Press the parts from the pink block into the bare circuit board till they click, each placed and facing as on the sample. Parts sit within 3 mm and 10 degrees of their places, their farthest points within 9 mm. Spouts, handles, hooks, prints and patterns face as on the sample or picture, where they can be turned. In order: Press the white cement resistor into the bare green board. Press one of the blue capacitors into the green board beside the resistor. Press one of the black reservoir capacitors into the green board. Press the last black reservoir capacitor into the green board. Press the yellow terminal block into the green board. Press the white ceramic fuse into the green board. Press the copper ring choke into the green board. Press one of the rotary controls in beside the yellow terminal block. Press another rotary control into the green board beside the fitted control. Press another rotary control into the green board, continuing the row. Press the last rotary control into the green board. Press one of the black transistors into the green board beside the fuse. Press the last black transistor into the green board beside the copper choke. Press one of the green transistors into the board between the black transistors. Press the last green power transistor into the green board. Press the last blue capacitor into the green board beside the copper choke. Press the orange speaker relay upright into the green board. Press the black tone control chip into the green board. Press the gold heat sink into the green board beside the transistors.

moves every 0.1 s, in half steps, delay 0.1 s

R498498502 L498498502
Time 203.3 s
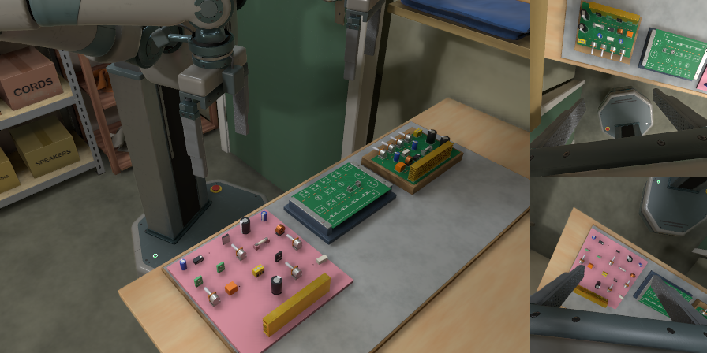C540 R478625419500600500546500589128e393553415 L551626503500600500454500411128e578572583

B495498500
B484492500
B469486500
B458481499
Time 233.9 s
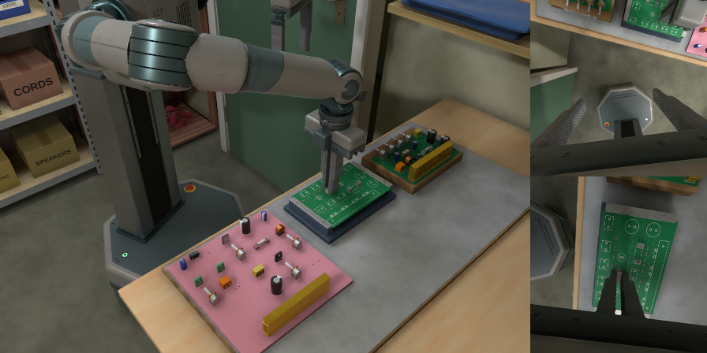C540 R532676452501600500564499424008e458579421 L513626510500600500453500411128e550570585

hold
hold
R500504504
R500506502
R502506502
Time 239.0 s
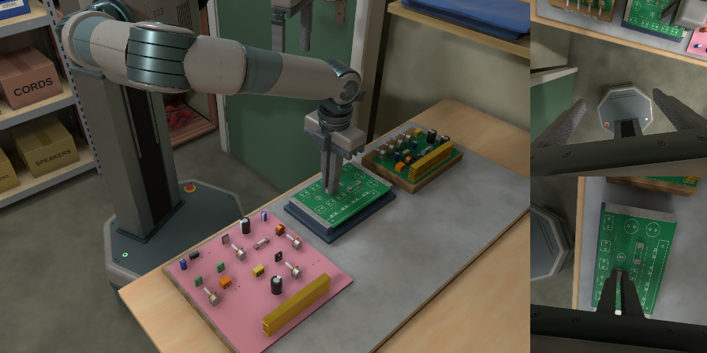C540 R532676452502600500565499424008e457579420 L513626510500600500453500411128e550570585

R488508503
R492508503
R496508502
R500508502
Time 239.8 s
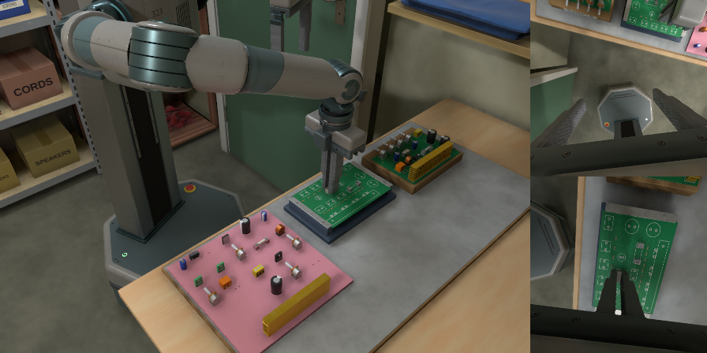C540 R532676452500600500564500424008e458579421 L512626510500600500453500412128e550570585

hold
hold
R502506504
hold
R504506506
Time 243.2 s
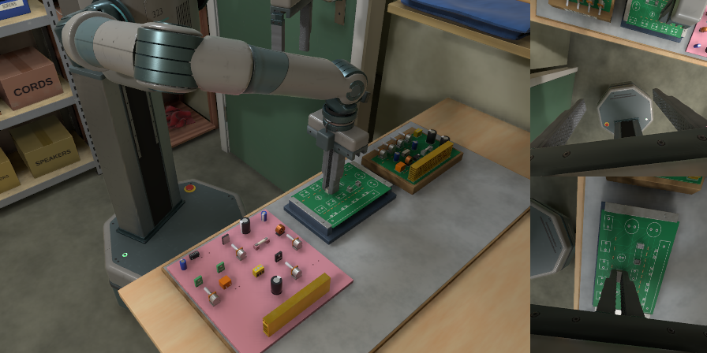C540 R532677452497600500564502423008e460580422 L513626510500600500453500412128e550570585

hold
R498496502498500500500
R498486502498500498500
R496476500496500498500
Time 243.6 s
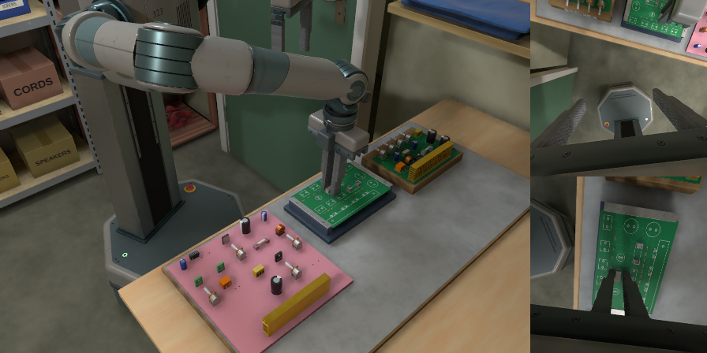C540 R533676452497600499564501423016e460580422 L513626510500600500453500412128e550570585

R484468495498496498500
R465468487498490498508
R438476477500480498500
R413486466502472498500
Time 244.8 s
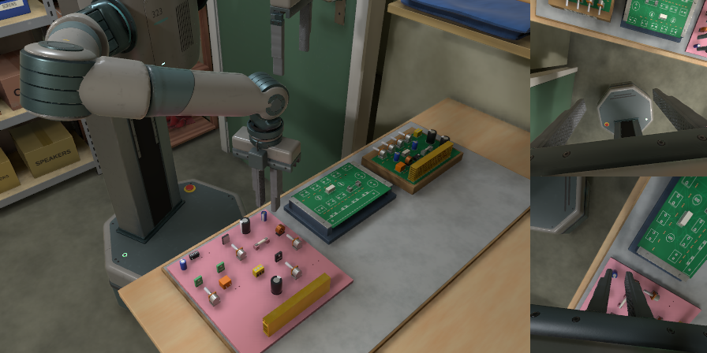C540 R496676437501600500590500456024e422580404 L513626510500600500453500411128e550570585

hold
hold
hold
R498510502
R498522502500498500500
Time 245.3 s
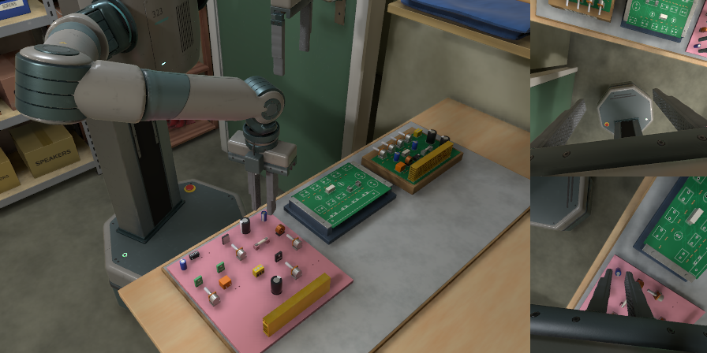C540 R495676436500600500590500457024e422581403 L513626510500600500453500411128e550570585

R498530504
R498532504
R500526502
R498518502
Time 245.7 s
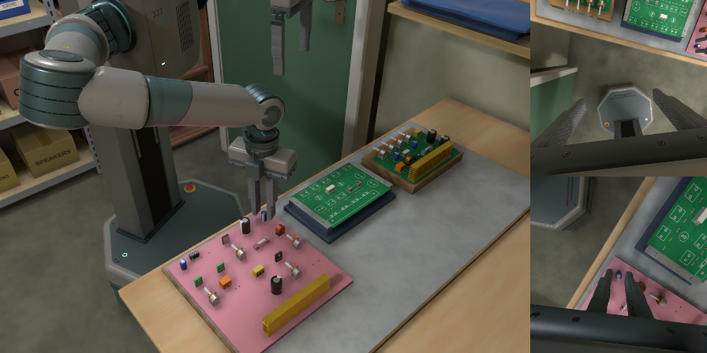C540 R495681437500600500590500457024e423583403 L513626510500600500453500412128e550570585

hold
R498502502
hold
R500498502500500500476
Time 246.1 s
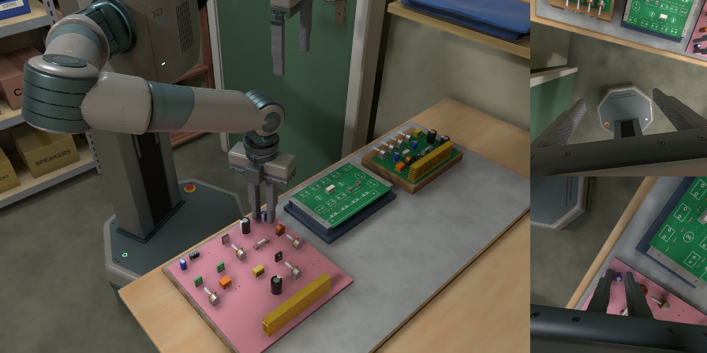C540 R495683437500600500591500457024e423584403 L513626510500600500453500412128e550570585

R500498502
hold
hold
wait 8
R498488502502500504500
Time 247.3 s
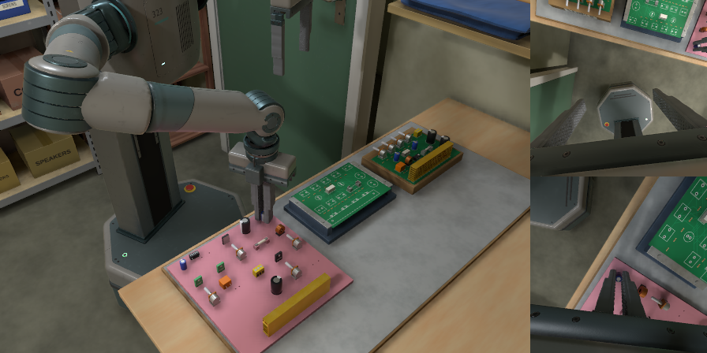C540 R495683436500600500591500457011e423584403 L513626510500600500453500411128e550570585

R498478502505500510500
R498476502
hold
hold
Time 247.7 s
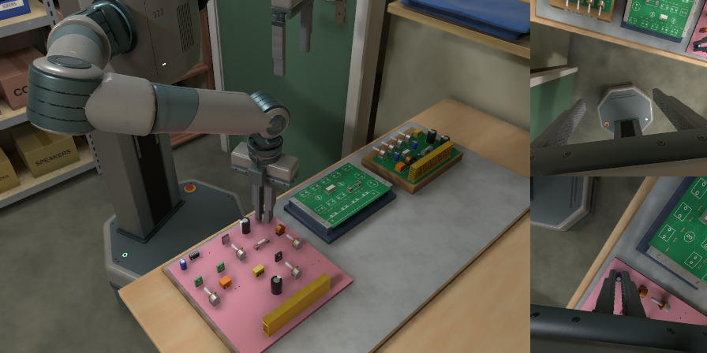C540 R495683436496600502590504458011e425584403 L513626510500600500453500411128e550570585

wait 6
R498474504
hold
hold
hold
hold
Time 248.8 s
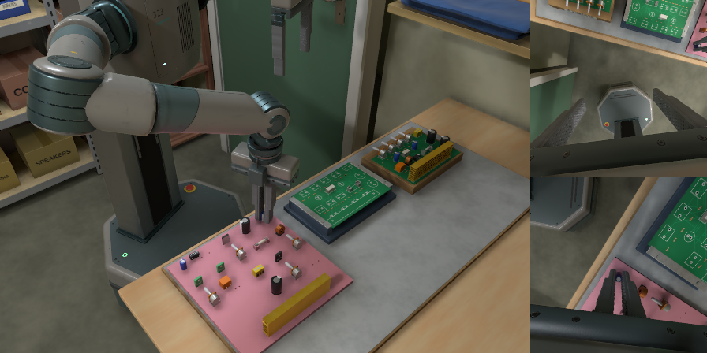C540 R495683436496600502590504458011e425584403 L513626510500600500453500411128e550570585

hold
hold
hold
hold
hold
R498472502
hold
hold
hold
hold
hold
hold
hold
R498472504
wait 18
R498472504
hold
hold
hold
hold
hold
hold
hold
hold
hold
hold
hold
R498472504
hold
hold
hold
hold
hold
hold
hold
hold
hold
hold
hold
hold
hold
hold
R498472504
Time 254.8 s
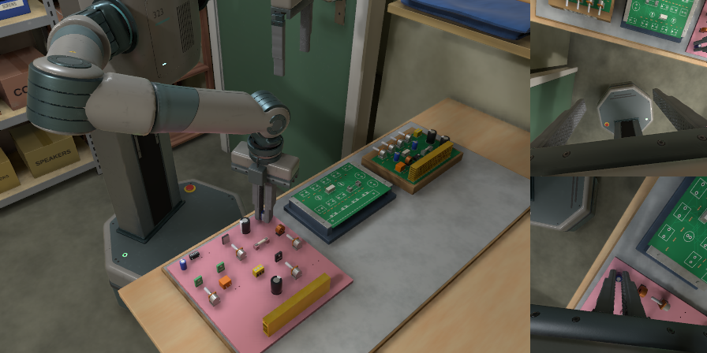C540 R495683436496600502590505458011e424584403 L513626510500600500453500411128e550570585

hold
hold
hold
hold
hold
hold
hold
hold
R500472504
hold
hold
hold
hold
hold
hold
hold
hold
hold
hold
R500470504
hold
hold
hold
hold
hold
hold
hold
hold
R500472504
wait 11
R500472504
Re502484504
hold
hold
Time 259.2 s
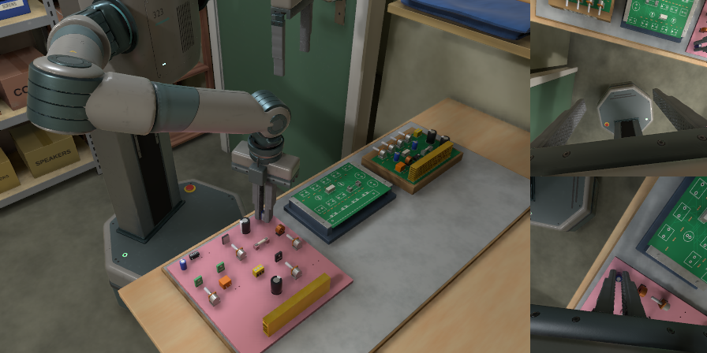C540 R495683436496600502590505457011e425583403 L513626510500600500453500411128e550570585

hold
hold
hold
R500470504
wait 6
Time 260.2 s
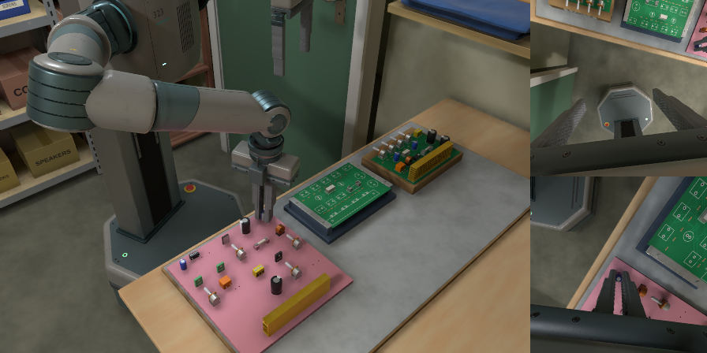C540 R495683436496600502590505457011e425583404 L513626510500600500453500411128e550570585

hold
hold
hold
hold
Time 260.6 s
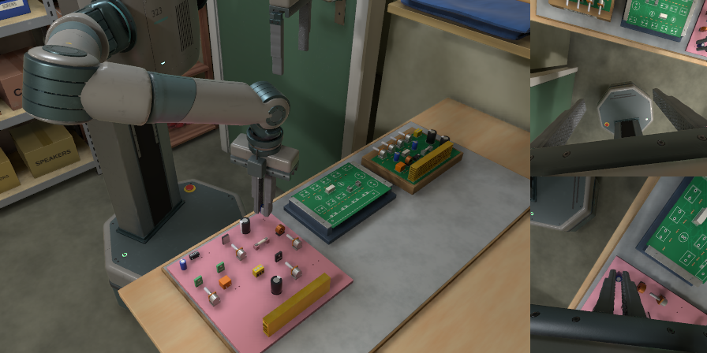C540 R495679437496600502590505457011e425582404 L512626510500600500453500412128e550570585

R498498502
hold
hold
R498498502
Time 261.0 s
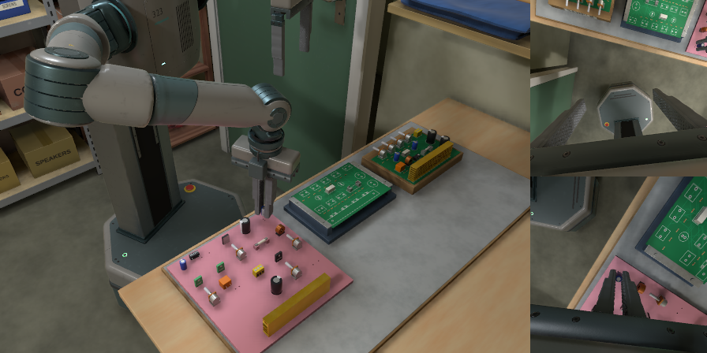C540 R495679437496600502590505458011e425582404 L513626510500600500453500412128e550570585

hold
hold
hold
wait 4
R513484507498512496500
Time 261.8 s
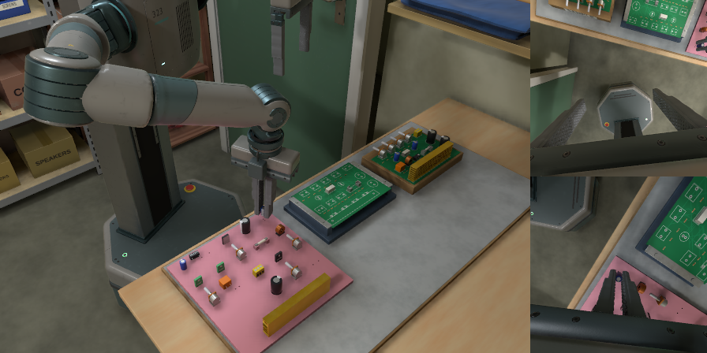C540 R495679437496600502590505458011e425582404 L513626510500600500453500411128e550570585

R525472512495528490500
R544454523493554492500
R558446530496576494500
R577450540498600498500e575460539
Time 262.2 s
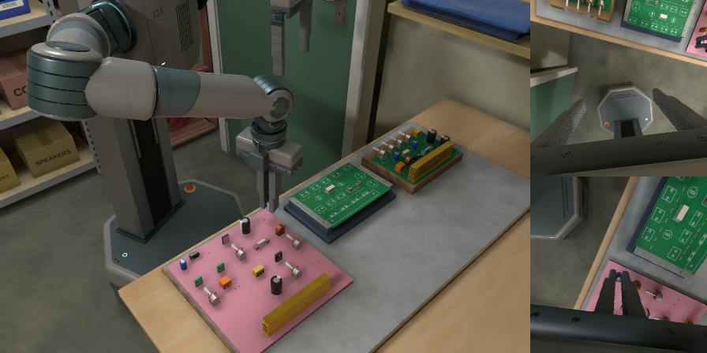C540 R499675438499600500581501441011e426580405 L513626510500600500453500411128e550570585

R592462547498620500500e596460551
R604478554498636500500e611468560
R608488556498644498500e613472568
R609494558500646498500e612480572
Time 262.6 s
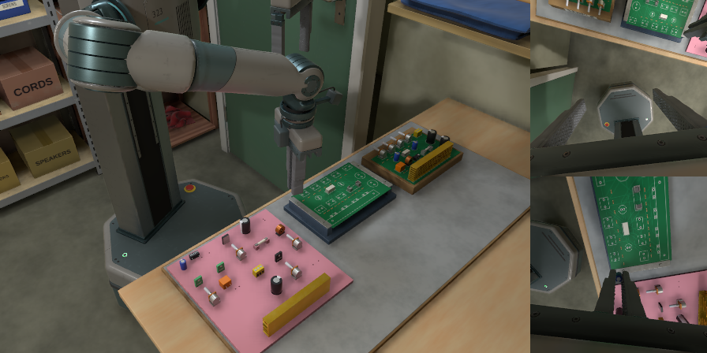C540 R517669447499600500516500401011e444572415 L513626510500600500453500411128e550570585

R606496556500642498500
R594500549500628498500
R581504544498610498500
R563510533498586498500
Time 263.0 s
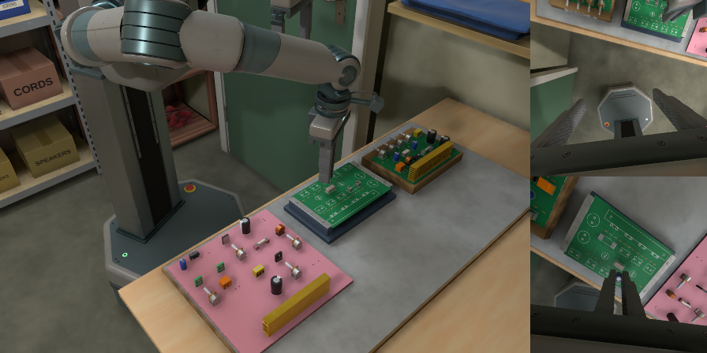C540 R531670454499600500451500413011e457570423 L513626510500600500453500412128e550570585

R546514525500562498500
R525514514500538498500
R513508507
hold
